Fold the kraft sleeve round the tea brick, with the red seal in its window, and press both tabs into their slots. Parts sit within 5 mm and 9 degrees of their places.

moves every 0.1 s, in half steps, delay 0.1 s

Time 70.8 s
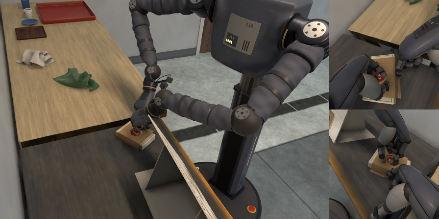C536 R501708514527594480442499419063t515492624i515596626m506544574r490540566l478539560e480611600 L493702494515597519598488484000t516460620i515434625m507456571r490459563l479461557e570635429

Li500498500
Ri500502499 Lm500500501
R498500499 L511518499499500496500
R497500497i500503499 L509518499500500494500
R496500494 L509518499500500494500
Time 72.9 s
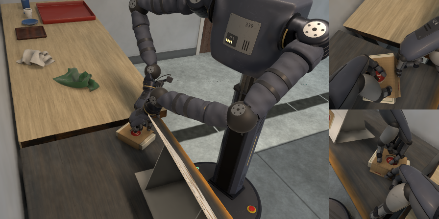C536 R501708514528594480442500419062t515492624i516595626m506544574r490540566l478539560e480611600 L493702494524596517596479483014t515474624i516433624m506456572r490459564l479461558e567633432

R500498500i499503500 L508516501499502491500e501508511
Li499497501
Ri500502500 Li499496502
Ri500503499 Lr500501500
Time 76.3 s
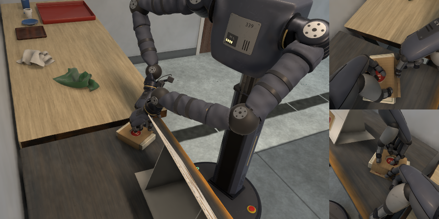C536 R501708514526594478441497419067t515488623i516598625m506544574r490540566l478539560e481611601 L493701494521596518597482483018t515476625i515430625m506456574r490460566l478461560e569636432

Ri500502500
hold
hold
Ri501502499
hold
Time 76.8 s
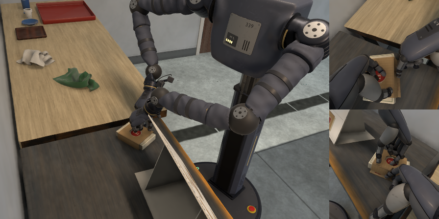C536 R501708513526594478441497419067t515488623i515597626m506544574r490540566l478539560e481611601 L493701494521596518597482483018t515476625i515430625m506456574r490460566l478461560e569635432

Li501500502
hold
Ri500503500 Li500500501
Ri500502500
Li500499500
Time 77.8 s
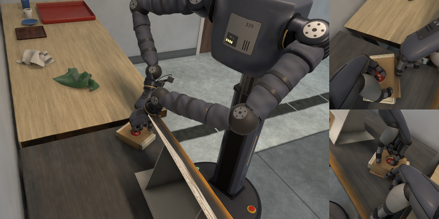C536 R501708513526594477441497419066t515488623i516595626m506544574r490540566l478539560e481611601 L493701494521596518597482483018t515476625i515431625m506456574r490460566l478461560e569635432

Ri500503499
hold
Ri499504499
hold
Ri499504499
Ri499505499
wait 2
Ri499506498
hold
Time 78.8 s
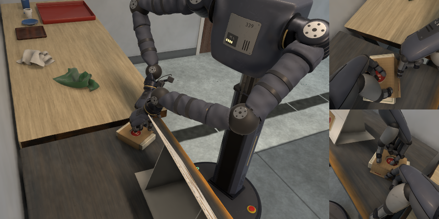C536 R501708513526594477441497419066t515488623i515596627m506544574r490540566l478539560e481611601 L493701494521596518597482483018t515476625i515431625m506456574r490460566l478461560e569635432

Ri499508497
Ri500508498
Ri500508498
Ri500507498
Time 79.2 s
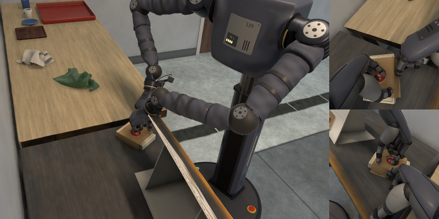C536 R501708514526594478441497419067t515488623i515597626m506544574r490540566l478539560e481611601 L493701494521596518597482483018t515476625i515431625m506456574r490460566l478461560e569635432

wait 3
Ri499505499
Ri499504499
hold
hold
Ri499504499
Ri499503499
Ri500503499
hold
hold
Ri500503500
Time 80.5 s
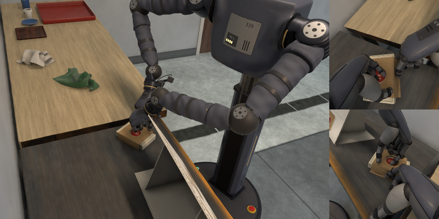C536 R501708513526594478441497419067t515488623i515596625m506544574r490540566l478539560e481611601 L493701494521596518597482483018t515476625i515431625m506456574r490460566l478461560e569635432

Ri499502500
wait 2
Li501500501
hold
Ri500503499
hold
Li501500500
Ri500504499 Li501500500
Li500499500
Li500500501
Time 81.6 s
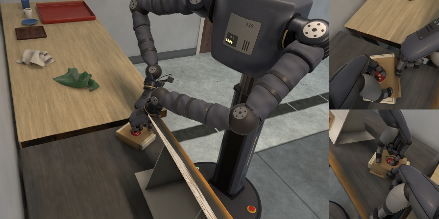C536 R501708513526594477441497419066t515488623i516596626m506544574r490540566l478539560e481611601 L493701494521596518597482483018t515476625i516431625m506456574r490460566l478461560e569635432

Ri499503500
Li500500501
hold
hold
Ri500504498
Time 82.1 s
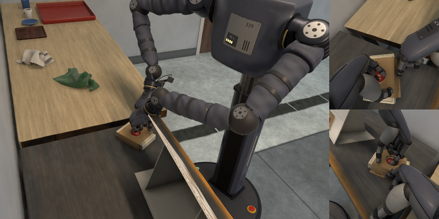C536 R501708513526594477441497419066t515488623i515596627m506544574r490540566l478539560e481611601 L493701494521596518597482483018t515476625i515431625m506456574r490460566l478461560e569635432

Ri499506498
Ri499507498
hold
Ri500507498
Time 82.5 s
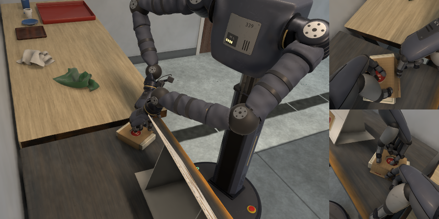C536 R501708513526594477441497419067t515488623i515596626m506544574r490540566l478539560e481611601 L493701494521596518597482483018t515476625i515431625m506456574r490460566l478461560e569635432

hold
Ri500507498
Ri500507498
Li500501501
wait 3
Ri499506499
Ri499505499
hold
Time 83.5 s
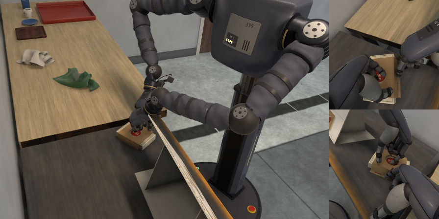C536 R501708514526594478441497419067t515488623i516597626m506544574r490540566l478539560e481611601 L493701494521596518597482483017t515476625i515431626m506456574r490460566l478461560e569635432

hold
Ri500506498 Li501500500
Ri500507498
hold
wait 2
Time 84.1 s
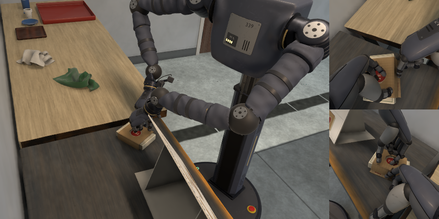C536 R501708514526594478441497419067t515488623i515597626m506544574r490540566l478539560e481611601 L493701494521596518597482483018t515476625i515431625m506456574r490460566l478461560e569635432

Li500500501
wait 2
R497500495
R496500494
R496500494
R494500494
hold
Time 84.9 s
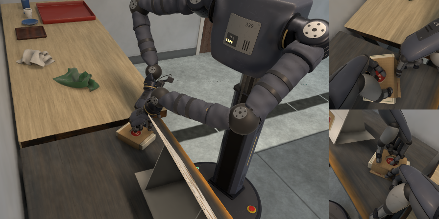C536 R501708513526594478441497419067t515488623i515597626m506544574r490540566l478539560e481611601 L493701494521596518597482483018t515476625i515431625m506456574r490460566l478461560e569635432

R496500494
R496500494
hold
hold
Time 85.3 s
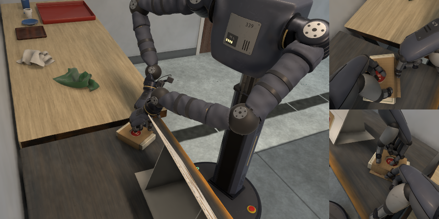C536 R501708513526594478441497419066t515488623i515596626m506544574r490540566l478539560e481612600 L493701494521596518597482483018t515476625i515431625m506456574r490460566l478461560e569635432

Ri500509497
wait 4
Ri500509498
Ri500508498
hold
hold
Ri500507499
hold
Ri500506499
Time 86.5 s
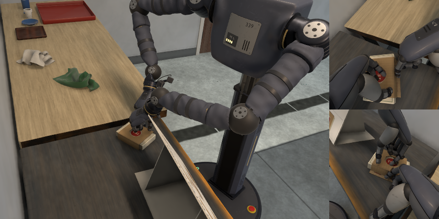C536 R501708513526594478441497419066t515488623i515595626m506544574r490540566l478539560e481612600 L493701494521596518597482483018t515476625i515431625m506456574r490460566l478461560e569635432

hold
Ri500507498
hold
Ri500508498
hold
hold
hold
Ri500508498
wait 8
Li501500500
hold
hold
hold
Ri500509498 Li500501501
hold
hold
hold
hold
hold
hold
Ri500509497
hold
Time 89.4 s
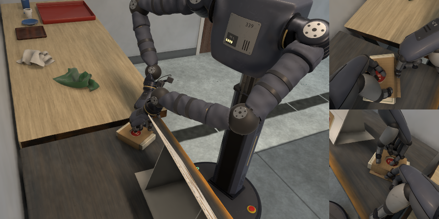C536 R501708513526594478441497419066t515488623i515595626m506544574r490540566l478539560e481612600 L493701494521596518597482483018t515476625i515431625m506456574r490460566l478461560e569635432

hold
hold
L515524501499500496500i501501502
R496502494i500508498 L515524501501500498500
L515526501500500500500
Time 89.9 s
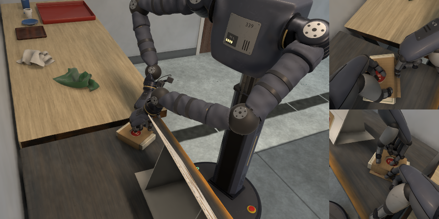C536 R501708513526594478441497419066t515488623i516595625m506544574r490540566l478539560e481612600 L493701494521596518597482483018t515476625i515431625m506456574r490460566l478461560e569636432

R497502497i500508499 L515526501500500500500
R497504497i501507499 L515528501501500498500
L515528501501500498500i500500499
L515528501501500498500
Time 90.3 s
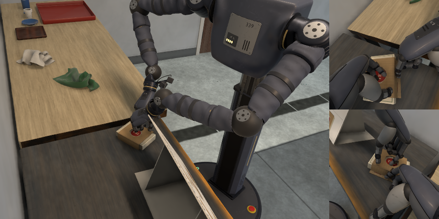C536 R501708513526594477441497419066t515488623i516596626m506544574r490540566l478539560e481612600 L494701494516597518598487484017t515476625i515432627m506456574r490460566l478461560e571637431

R500502500 L515526501501500498500
L513526500
R501500503 L513526500501498498500
R501500503
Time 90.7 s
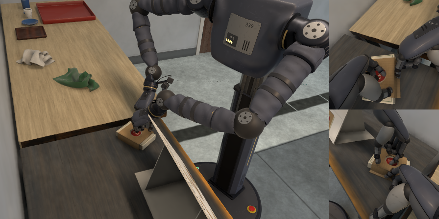C536 R501709513526594478441497419067t515488623i516596626m506544574r490540566l478539560e481612600 L494702494513597519598490484017t515475624i515430625m506456574r490460566l478461560e573638430

hold
Ri500503499 Lt500501500
hold
Ri499502500 Lt500501500
Ri499501500 Li501503500
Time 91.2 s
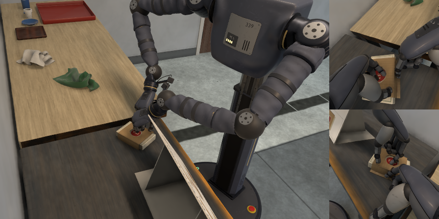C536 R501709514526594477441497419068t515488623i516598625m506544574r490540566l478539560e481612601 L494702494512597520598491485017t515475624i515430625m506456574r490460566l478461560e573638430

hold
Lt500501501
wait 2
Ri500501500 L510526501
Lt500502501i500504500
hold
Li500504499
hold
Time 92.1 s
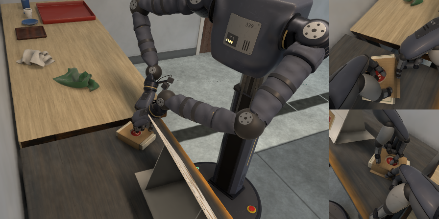C536 R501709513526594477441497419068t515488623i515598626m506544574r490540566l478539560e481612601 L494702494512597520598491485017t515475625i515430626m506456574r490460566l478461560e573638430

hold
hold
Lt500503501
Ri499501499
Ri499502499 Lt500504501
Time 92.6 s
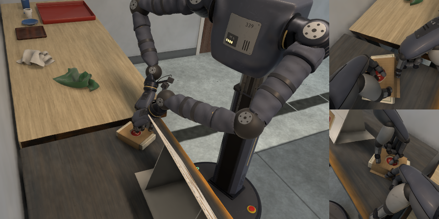C536 R501709513526594477441497419068t515488623i515598626m506544574r490540566l478539560e481612601 L494702494513597519598489485016t515474624i515431625m506456574r490460566l478461560e573638430

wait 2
Ri500501500
Lt501505500i501502500
hold
Ri501500500
Li500501500
Li500500501
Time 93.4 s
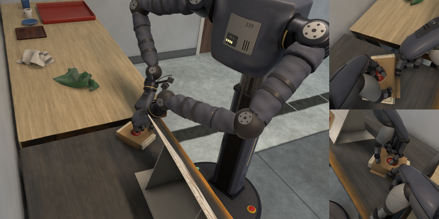C536 R501709513526594477441497419067t515488623i515598626m506544574r490540566l478539560e481612601 L494702494513597519598490485016t515476624i515432625m506456574r490460566l478461560e573638430

R500500500i500503499 Lt500504502
Ri499507499
Ri499508498 Li500499501
Ri500508498 Li500499500
Ri500508497 Li500499500
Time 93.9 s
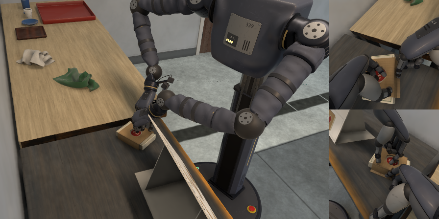C536 R502709514526594478441497419069t515488623i515600625m506544574r490540566l478539560e481612601 L494702494513597519598490485016t515475624i515432626m506456574r490460566l478461560e573638430

Ri500509497
Ri500510496 Lt500506501i500499500
Ri500510496
hold
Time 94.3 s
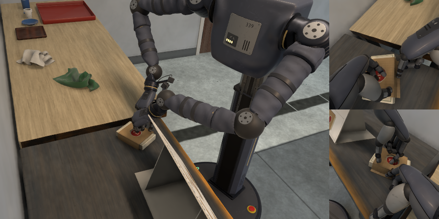C536 R502709514526594478441497419069t515488623i515601625m506544574r490540566l478539560e481612601 L494702494513597519598490485016t515475624i515431625m506456574r490460566l478461560e573638430

Ri500511495 Li500499500
Ri500512495 Li500498500
Ri500513494
Lt501507501
Ri500514494 Li500499501
Ri500515493
Lt501508501
Ri500516493
hold
Ri500517492
Li500497501
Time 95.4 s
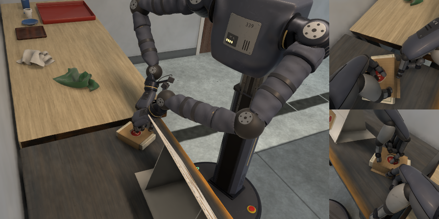C536 R502709514527594478441498419070t515488623i515603625m506544574r490540566l478539560e481612601 L494702494512597519598490485016t515475624i515432625m506456574r490460566l478461560e573638430

Ri500517492
R493496496 L510524501
R498486508i500518491 L510508501t501508502
R501472523 L511488499
R486450537 L513458498t500500501i500498500
R465432543i499509495 L519432494t500494499i500501500e502472467
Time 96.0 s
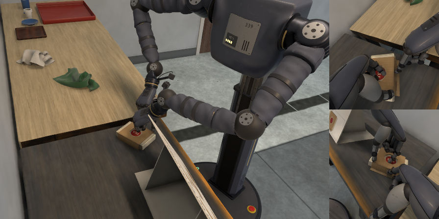C536 R502705518526594478441498419076t515488623i515615620m506544574r490540566l478539560e482609603 L496700494514597519598489485026t516483626i515428626m506456574r490460566l478461560e574638429

R457426543i500496502 L535426482i500502499e515468452
R458430539i500490505 L551434472t499495499e530472447
R465444529i500489505 L554444471
R475462519 L549450474
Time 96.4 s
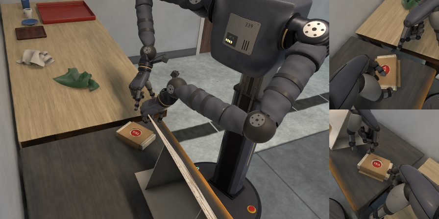C536 R493690527526594478441497419073t515488623i515610622m506544574r490540566l478539560e486591612 L504685490513597519598490485018t515476625i515430625m506456574r490460566l478461560e577633420

R488480511i500498501 L538462481
R494494504 L525474487
L513486494
hold
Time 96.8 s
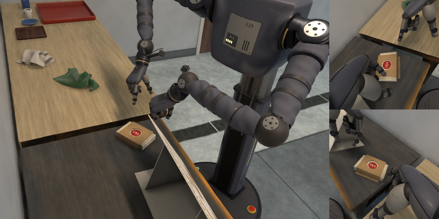C536 R490686529526594478441497419071t515488623i515606624m506544574r490540566l478539560e489585615 L511677486513597519598489485017t515476625i515430625m506456574r490460566l478461560e583629413

hold
hold
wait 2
R502500501
hold
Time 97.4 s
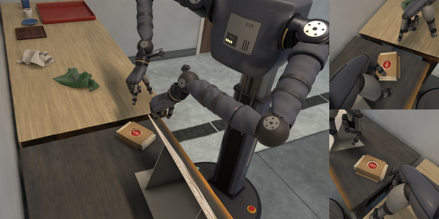C536 R490686529526594478441497419071t515488623i515606624m506544574r490540566l478539560e488585615 L511677486514597519598489485017t515476625i515430625m506456574r490460566l478461560e583629413

R502498501
hold
hold
hold
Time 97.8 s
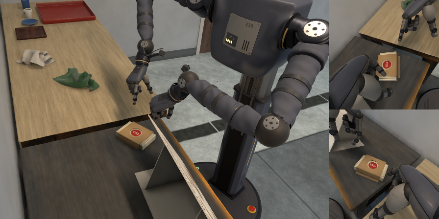C536 R491686529526594477441497419071t515488623i515606624m506544574r490540566l478539560e489584615 L511677486514597519598489485017t515476625i515430625m506456574r490460566l478461560e583629413

hold
hold
hold
hold
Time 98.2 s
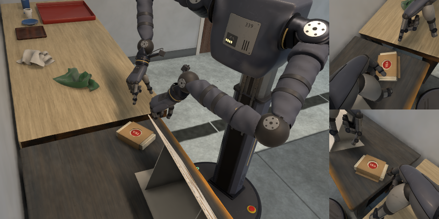C536 R491686529526594478441497419071t515488623i515606624m506544574r490540566l478539560e489584615 L511677486514597519598489485017t515476625i515430625m506456574r490460566l478461560e583629413

hold
hold
hold
hold
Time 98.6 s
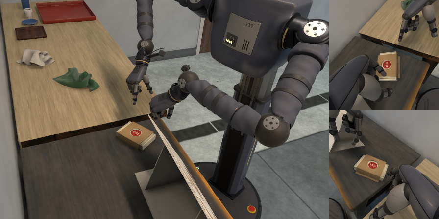C536 R491686529526594478441497419071t515488623i515606624m506544574r490540566l478539560e489584615 L511677486514597519598489485017t515476625i515430625m506456574r490460566l478461560e583629413

done
